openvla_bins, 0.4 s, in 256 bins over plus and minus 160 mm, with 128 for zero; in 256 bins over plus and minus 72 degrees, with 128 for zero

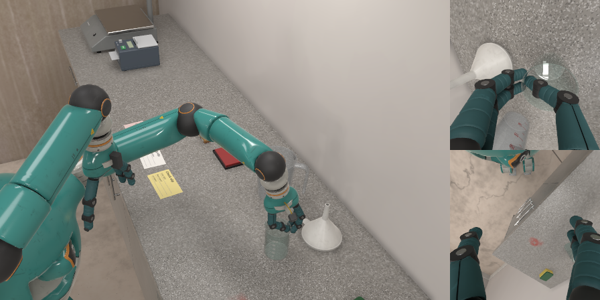R -245 104 978, -1 79 61, 36 -56 74, 126, tips 0 -75 146, 12 74 147, -12 74 147. L 171 205 1241, 28 71 64, -92 39 -4, 0, tips 0 8 144, 12 -5 146, -12 -6 146. Camera 1914, 1 -79 -61

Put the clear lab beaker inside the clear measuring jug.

128 128 128 128 128 128 255 128 128 128 128 128 128 128 128 128 128 113 120 128 128 128 1 128 128 128 128 128 128 128 128 128
